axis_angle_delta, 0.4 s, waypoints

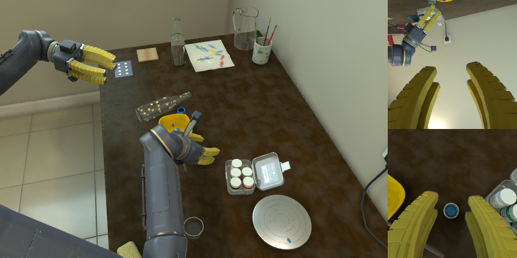R 620 -285 48, 70 -6 -71, -8 -100 1, 46. L 551 36 230, 41 -89 -17, 91 42 0, 46. Camera 144 -645 832, 50 43 -76, 65 -76 0

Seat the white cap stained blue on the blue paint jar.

right position: 1.6 -0.2 -3.1; rotation: 0.28 -0.82 0.50 0.2; gripper: 4.5
left position: 0.0 0.0 0.0; gripper: 4.5
